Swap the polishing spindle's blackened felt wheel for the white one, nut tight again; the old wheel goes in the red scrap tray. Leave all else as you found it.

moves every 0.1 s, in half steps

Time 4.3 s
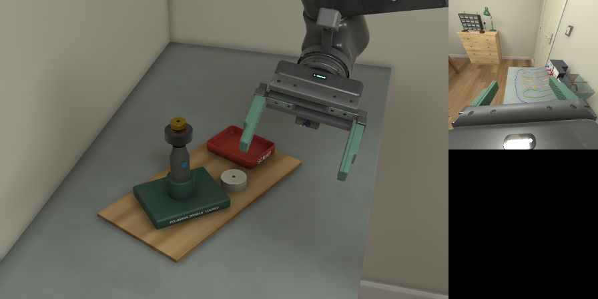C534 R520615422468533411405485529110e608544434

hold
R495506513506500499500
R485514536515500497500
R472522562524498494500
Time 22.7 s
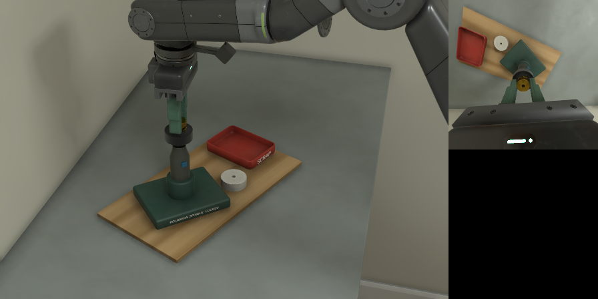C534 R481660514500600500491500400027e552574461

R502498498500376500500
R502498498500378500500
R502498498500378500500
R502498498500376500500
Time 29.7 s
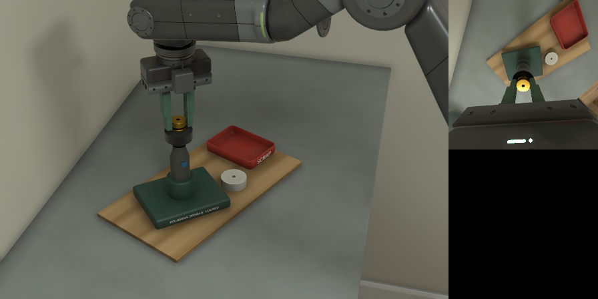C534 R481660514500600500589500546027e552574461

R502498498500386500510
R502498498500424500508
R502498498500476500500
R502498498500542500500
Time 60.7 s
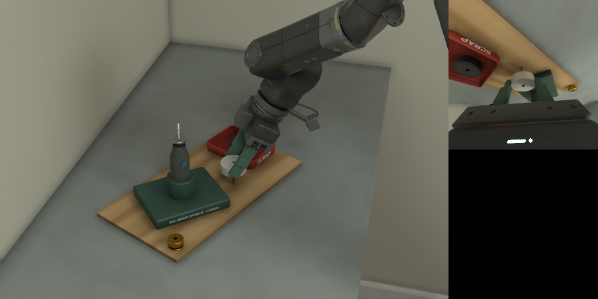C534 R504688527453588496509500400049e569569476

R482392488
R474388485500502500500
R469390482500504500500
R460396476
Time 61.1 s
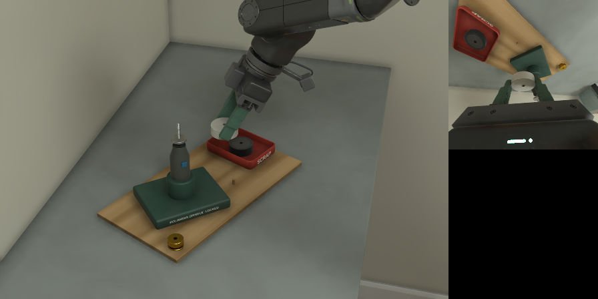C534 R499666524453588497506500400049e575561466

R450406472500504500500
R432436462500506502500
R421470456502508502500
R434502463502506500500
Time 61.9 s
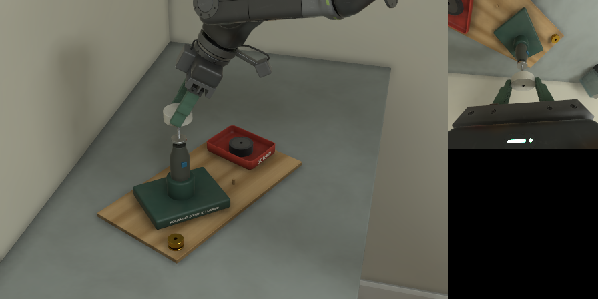C534 R480654514452588500500500400049e570560458

hold
hold
R502506498
R502512498
R502514498
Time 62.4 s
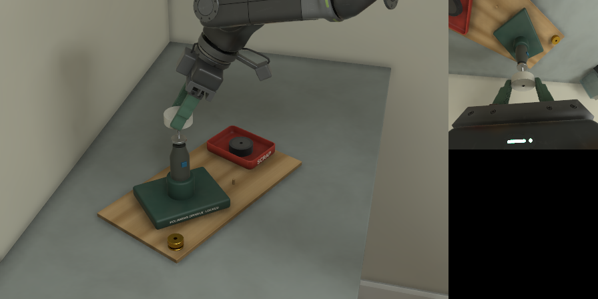C534 R480656514452588500500500400049e569561458

R502510498
R502506498
hold
hold
hold
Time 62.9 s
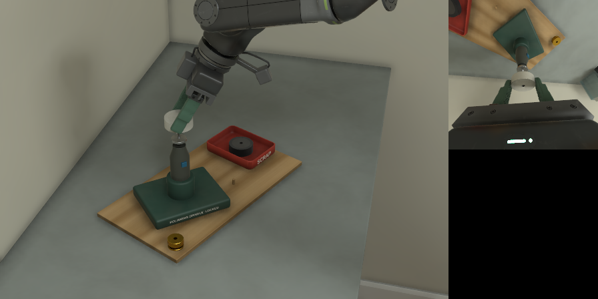C534 R480658514452588500500500400049e569561459

R502514498
R502530498
R502534498
R502526498
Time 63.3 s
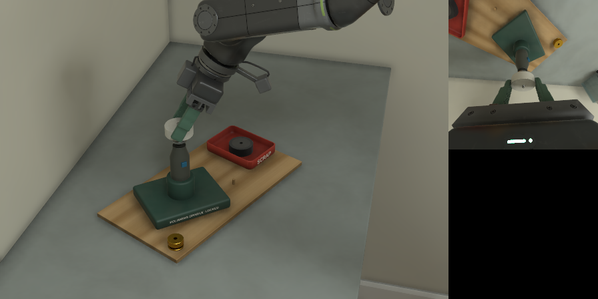C534 R480663514452588500500500400049e567563460

R502512498
hold
hold
R500500498500500500515
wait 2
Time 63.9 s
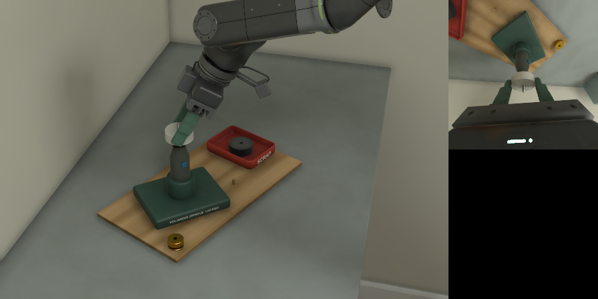C534 R480664514452588500500500400049e566563460

hold
hold
R502498498
hold
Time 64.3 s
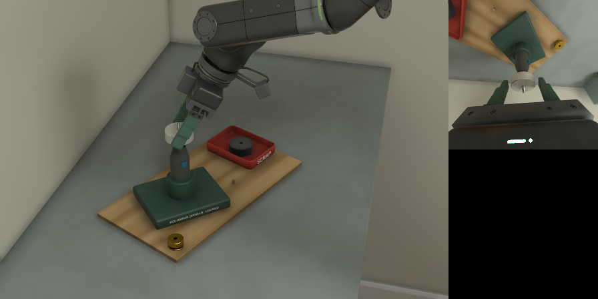C534 R480665514452588499500500400064e566563460

hold
hold
R500470498
R501442496502498500500
R502436488511482496500
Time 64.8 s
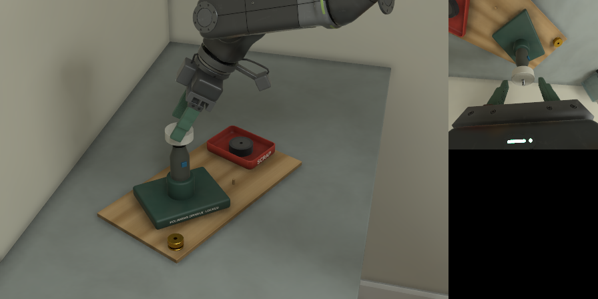C534 R480659514452588500501500400064e569561459

R502454480520462492500
R499476473527446489500
R500492467529436487500
R503500466529432485500
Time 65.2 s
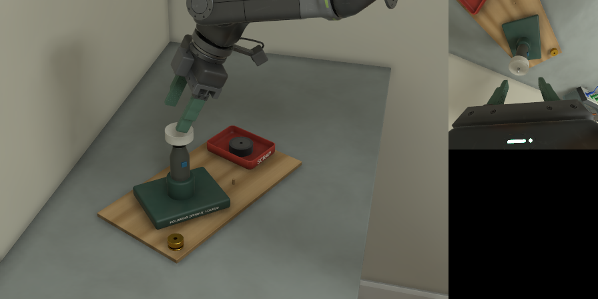C534 R480653509459591500537516408064e569560455

R503500466529430485500
R502500468527430487500
R500500467525428487500
R500500467523428486500
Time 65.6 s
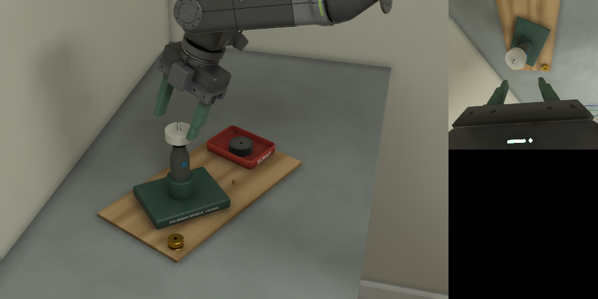C534 R480653502469595500578525444064e567560452

R501502465521428486500
R502512468519428485500
R502526468517426485480
R502546468515426487500
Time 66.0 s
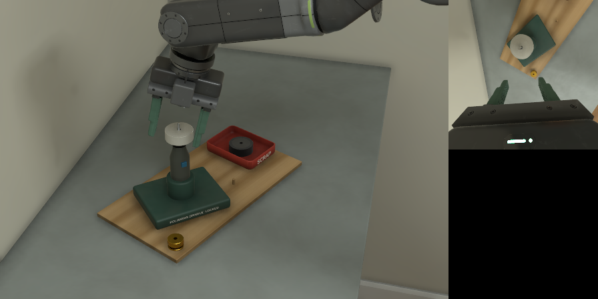C534 R480656495480598500598520496064e564562450

R503560466513426486500
R502566468511426486500
R500564467509426485500
R502566468507426487500
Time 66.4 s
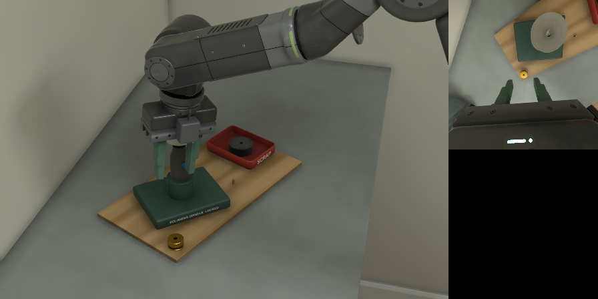C534 R480670489490600500587508549044e556566448

R502568468505426487500
R503572472502434488500
R502574478502446490500
R503564486501468494500
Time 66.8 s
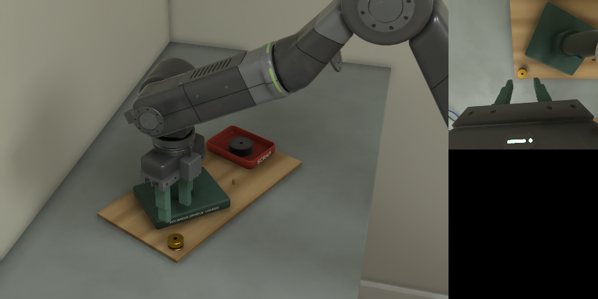C534 R480685483500600500554500584044e548573448

R501548494
R502526498
R502508500500500502500
hold
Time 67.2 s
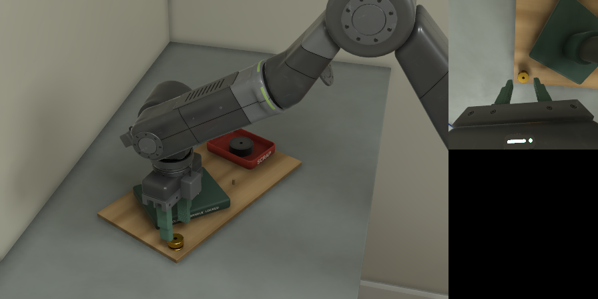C534 R480692482500600500550500587044e545576448

hold
R502498498
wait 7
R502498500
hold
hold
R502500500
hold
R502502500
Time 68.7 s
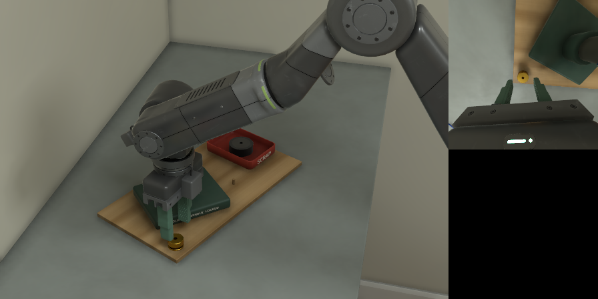C534 R480692482500600500550500587044e545576448

R500518500
R500538500
R500544500
R500534500
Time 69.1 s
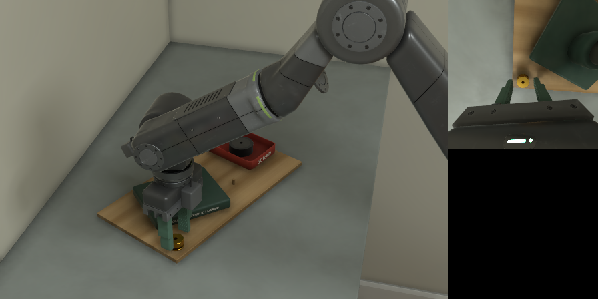C534 R480699483500600500550500587044e542579449

R502518498
hold
hold
hold
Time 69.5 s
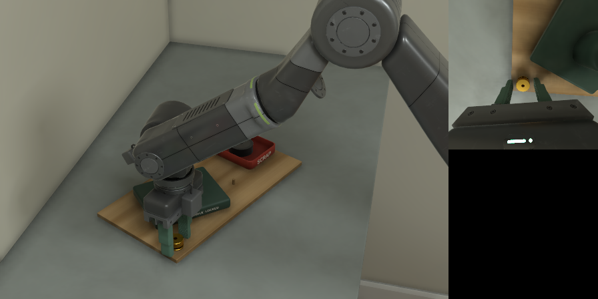C534 R480701482500600500550500587044e541581449

R500498500500500500460
R500498500500500500460
R502498500500500500460
hold
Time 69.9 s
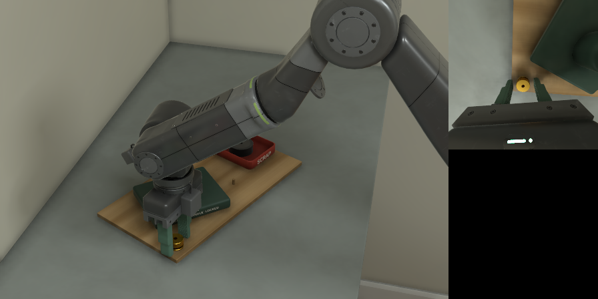C534 R480701483500600500550500587033e541581449

hold
R502498498500500500473
hold
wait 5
R500474500
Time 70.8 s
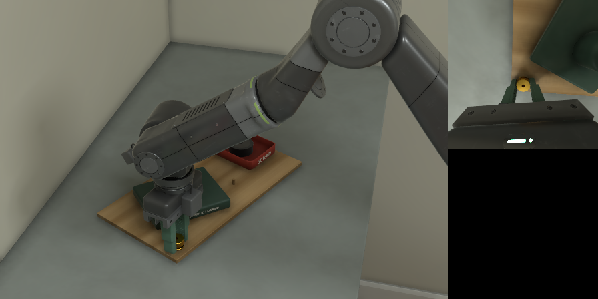C534 R480701482500600500550500587027e541581449

R500448500
R502422500
R504408501
R501400504
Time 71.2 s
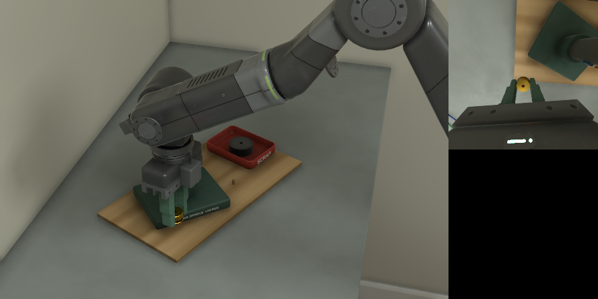C534 R480687483500600500550500587027e547574448

R500398508500502500500
R502400513
R502400519500502500500
R502406531500504500500
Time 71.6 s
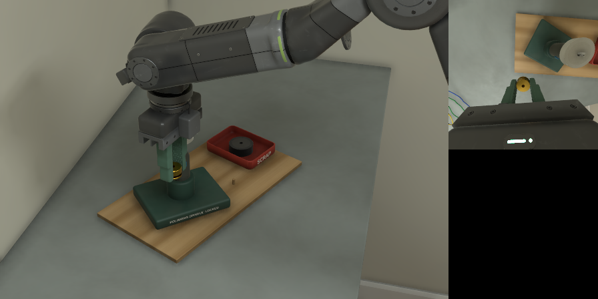C534 R480665486500600500551500586027e555567447

R503418547500508500500
R505446570500510500500
R505474589500512500500
R506492595500512498500
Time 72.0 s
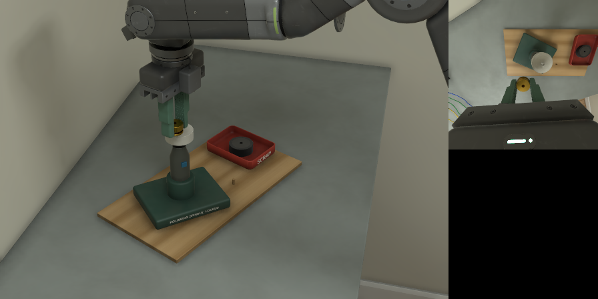C534 R480653502500600500558500582027e556568453

R505498587500512500500
R504510562502508500500
R504520533502506500500
R502514513
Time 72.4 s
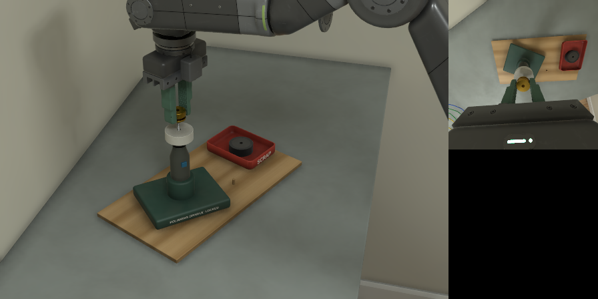C534 R481656514500600500562500578027e553573460

R502504502
hold
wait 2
R503508496
R503516496
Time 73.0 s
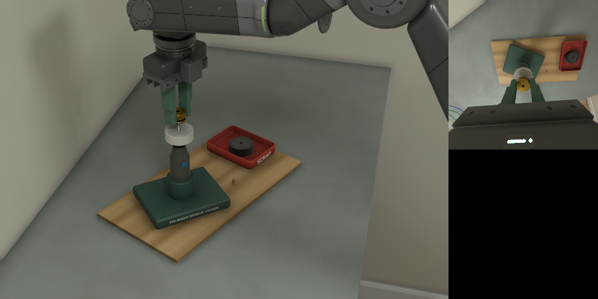C534 R481657514500600500562500578027e553573461

R503520496
R502516498
R502508498
R502504498
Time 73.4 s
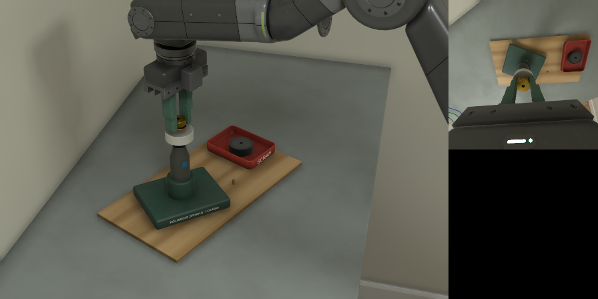C534 R481660514500600500562500578027e552574461

hold
hold
R502504498500550500500
R502504498500600500500
R502504498500622500500
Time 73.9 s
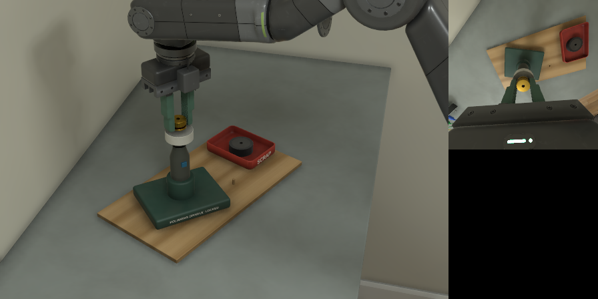C534 R481660514500600500579500561027e552574461

R502504498500624500500
R502504498500624500500
R502504498500624500500
R502504498500624500500
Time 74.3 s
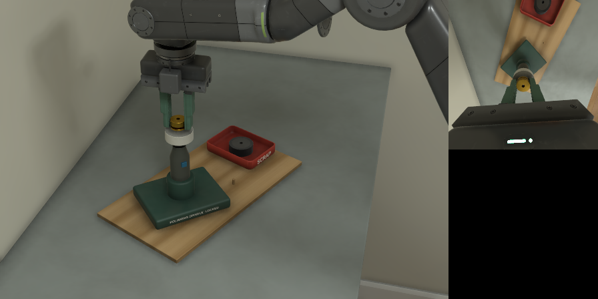C534 R481660514500600500594500466027e552574461

R502504498500624500500
R502504498500624500500
R502504498500624500500
R502504498500624500500
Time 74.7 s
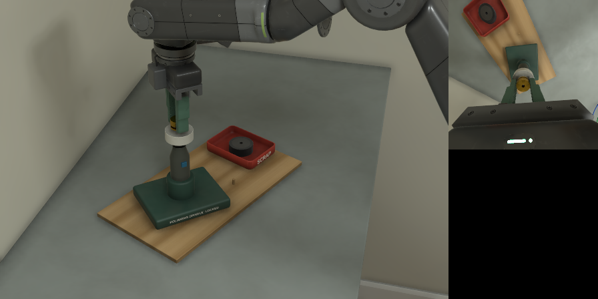C534 R481660514500600500533500405027e552574461

R502504498500624500500
R502504498500626500500
R502504498500626500500
R502504498500624500500
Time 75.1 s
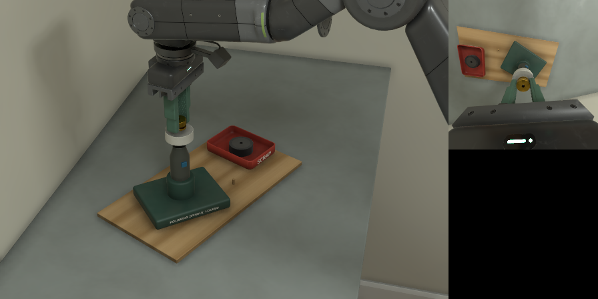C534 R481660514500600500446500416027e552574461

R502504498500624500500
R502504498500624500500
R502504498500624500500
R502504498500624500500
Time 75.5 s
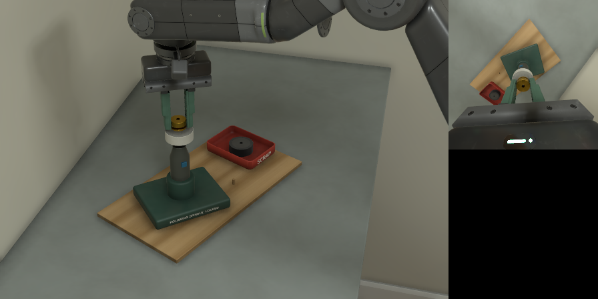C534 R481660514500600500401500490027e552574461

R502504498500624500500
R502502498500626500500
R502502498500626500500
R502502498500624500500
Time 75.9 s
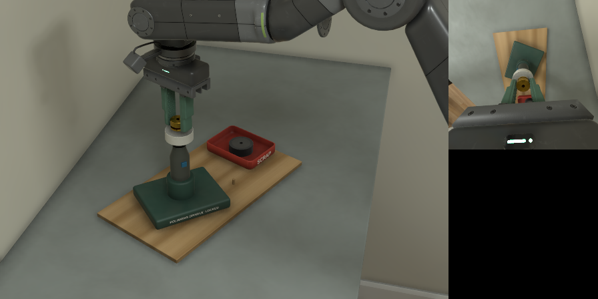C534 R481660514500600500431500572027e552574461

R502500498500624500500
R502500498500624500500
R502500498500616500510
R502500498500576500508
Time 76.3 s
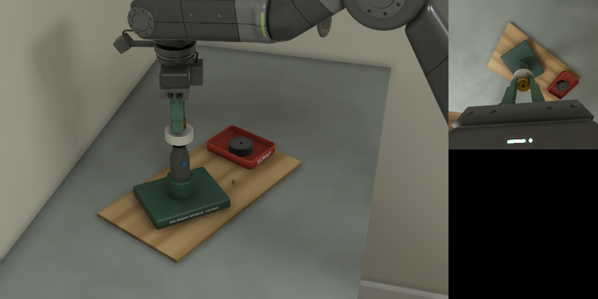C534 R481660514500600500511500599027e552574461

R502500498500524500500
R502498498500458500500
R502496498500406500500
R500496498500382500500
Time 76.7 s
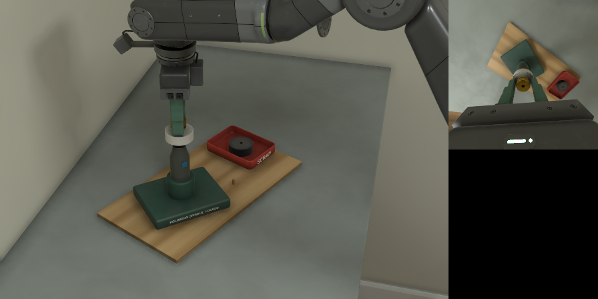C534 R481660514500600500491500600035e552574461

R500498498500378500500
R502500498500376500500
R502498498500376500500
R502498498500378500500
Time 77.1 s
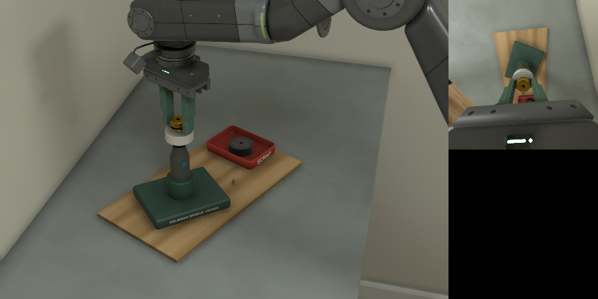C534 R481660514500600500423500564035e552574461

R502498498500378500500
R502498498500376500500
R500498498500376500500
R500498498500378500500
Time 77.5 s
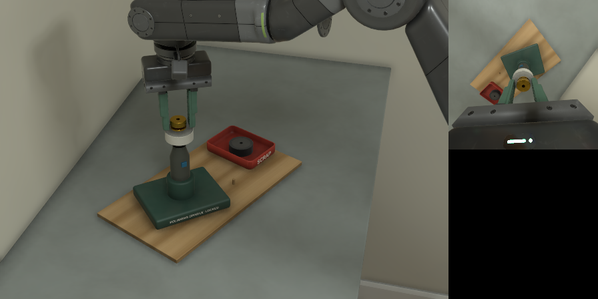C534 R481660514500600500405500468035e552574461

R502498498500378500500
R502498498500378500500
R502498498500376500500
R500498498500376500500
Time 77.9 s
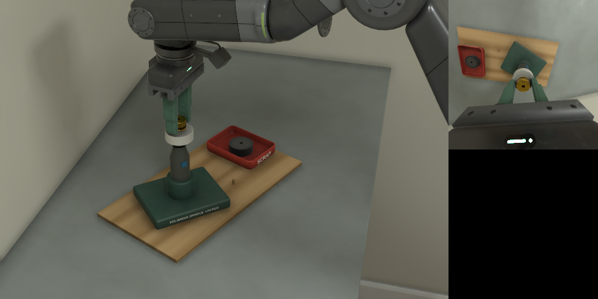C534 R481660514500600500466500406035e552574461

R502498498500378500500
R502498498500378500500
R502498498500378500500
R502498498500376500500
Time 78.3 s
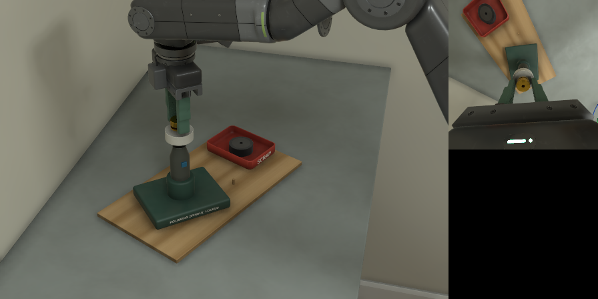C534 R481660514500600500552500415035e552574461

R502498498500376500500
R502498498500378500500
R500498498500378500500
R500498498500378500500
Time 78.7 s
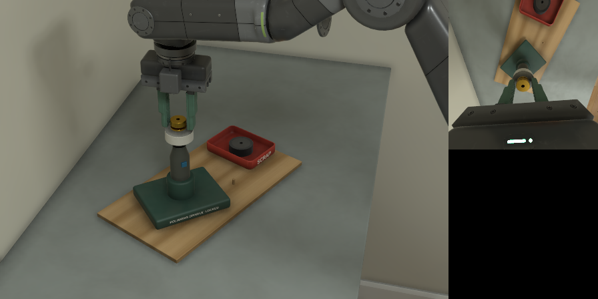C534 R481660514500600500599500488035e552574461

R502498498500376500500
R502498498500376502500
R502498498500386502465
R502498498500426500500
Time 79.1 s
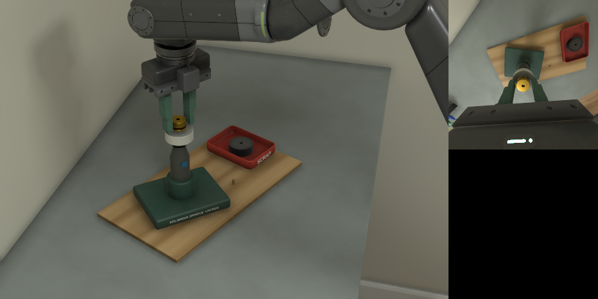C534 R481660514500600500573500569035e552574461

R502498498500468500500
hold
hold
hold
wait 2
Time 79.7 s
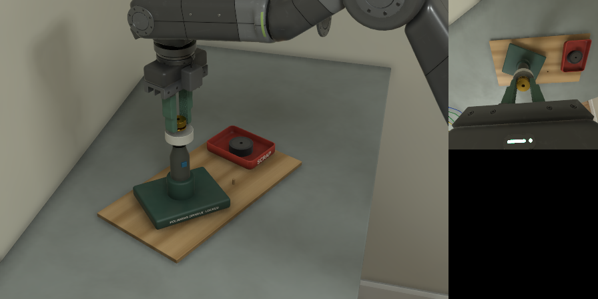C534 R481660514500600500562500578027e552574461

R502498498502550500500
R502498498502600500500
R502498498500620500500
R502498498500622500500
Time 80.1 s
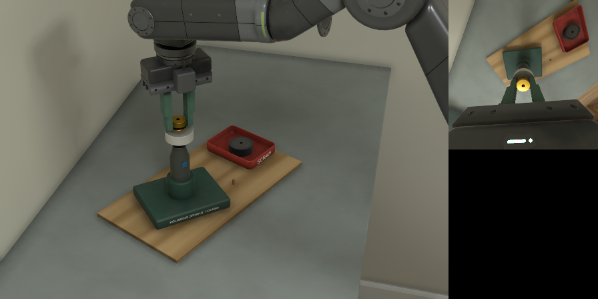C534 R481660514500600500595500532027e552574461

R502498498500624500500
R502498498500624500500
R502498498500622500500
R502498498500622500500
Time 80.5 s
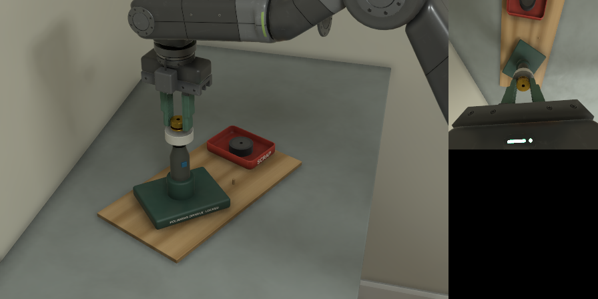C534 R481660514500600500584500446027e552574461

R502498498500624500500
R502498498500624500500
R502498498500622500500
R502498498500622500500
